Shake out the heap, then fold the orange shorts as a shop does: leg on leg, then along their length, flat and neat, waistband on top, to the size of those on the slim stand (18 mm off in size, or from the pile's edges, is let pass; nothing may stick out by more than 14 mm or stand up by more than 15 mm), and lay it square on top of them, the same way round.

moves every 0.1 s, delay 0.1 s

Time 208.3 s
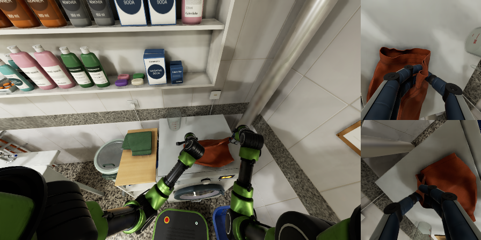C548 R580661355496594533463529412000t500497646i512504647m488507648e558659249 L513678352502595531483470594000t500509646i512495647m488495648e458658259 E505548

hold
hold
hold
hold
R500505489501502500500 L499502493502502500500
R500511478502503500500 L500504486503504501500
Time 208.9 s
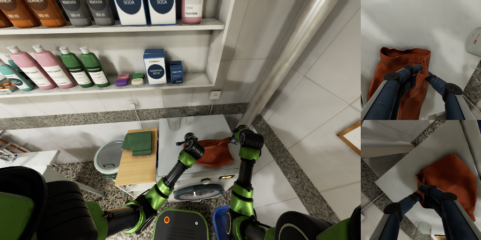C548 R580661355496594533463530412000t500497646i512504647m488507648e558659249 L513678352502595531483470594000t500510646i512495647m488495648e458658259 E505548

R500518470502504500500 L499506480504505501500
R500521468502503500500 L499506477504505501500
R501524469502503500500 L499507477504505501500
R501526472502502499500 L499509479504505501500
R501528474502502499500 L499510480504506501500
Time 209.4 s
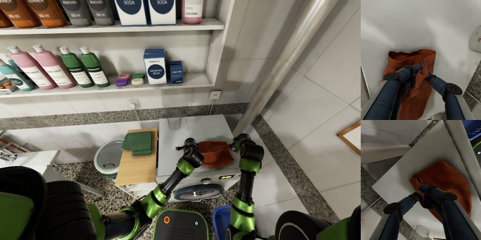C548 R581669344497593536459532414000t500497646i512504647m488507648e554660234 L513680345503593536490465593000t500510646i512495647m488495648e452659252 E505548

R501529476502502499500 L498510481504506501500
R500530478502502499500 L498511483504506501500
R500531481502502499500 L498512484504506500500
R499531485502501499500 L499512487504505500500
R500530489502501499500 L498512489504505501500
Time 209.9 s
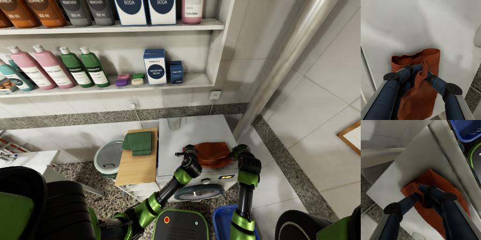C548 R581680337499592538458534416000t500497646i512504647m488507648e551658223 L513684339505592540497460592000t500510646i512495647m488496648e447660247 E505548

R500521493 L499509493
R500512496
hold
hold
hold
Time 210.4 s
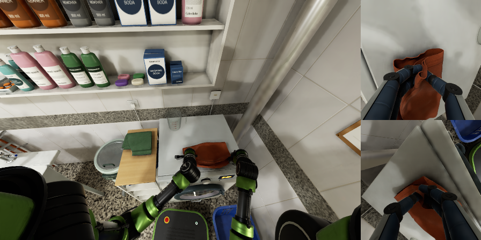C548 R582686335500592539458536417000t500497646i512504647m488507648e549657217 L513687337505591542501458591000t500510646i512495647m488496648e444660245 E505548

hold
R499504498 L499502497
R500509497 L499506496
R500513495 L499509494
R500513495 L499509494
R500510496 L499507495
hold
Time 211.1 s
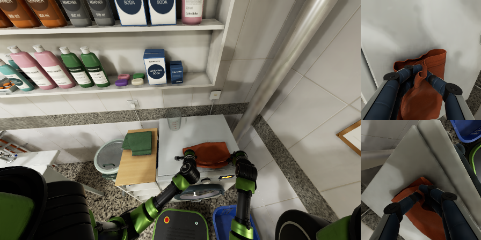C548 R582690334500592540458536417000t500497646i512504647m488507648e548657216 L513690336505591542501458591000t500510646i512495647m488496648e442660244 E505548

L500501498
hold
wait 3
Rt500528480i500479487m500475486 Lt500469481i500522488m500524486
Rt500509492i500495495m500492494 Lt500487491i500505495m500506494
Rt500485499i500515499m500512498 Lt500509498i500486499m500486498
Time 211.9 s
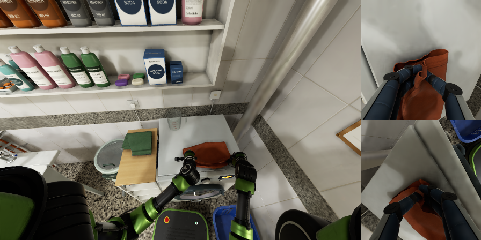C548 R582691334500592539458536417000t500497645i512505646m488507648e548657216 L513691336505591542501458591000t500510646i512494647m488495647e442660244 E505548

Rt500479500i500519500m500517499 Lt500518499i500480500m500479499
Rt500474501i500523501m500521500 Lt500521501i500479501m500477500
Rt500484501i500514501m500513501 Lt500513501i500487501m500486501
Rt500494500i500506500m500506500 Lt500504501i500496501m500495501
Rm500501500
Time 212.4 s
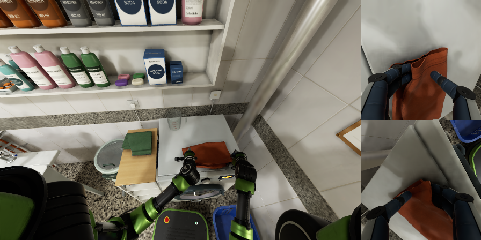C548 R582691334500592539458536417038t500472645i512527646m488526646e548657216 L513691336505591542501458591037t500528646i512473647m488473647e442660244 E505548

Ri500499500 Li500501500
R499499499 L499499499
R499498499 L499498499
hold
R500497499 L500498499
L500498499
R500497499 L500497499
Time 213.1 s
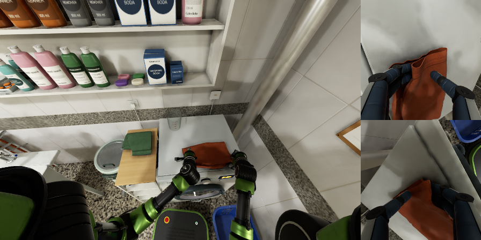C548 R582691334500592540458536417037t500472645i512526646m488526646e548657216 L513690336505591542501458591037t500528646i512474647m488474647e442660244 E505548

R499496499 L499496498
R499495498 L499495498
R499494497 L499494497
R500492496 L499492496
R500490495 L499490495
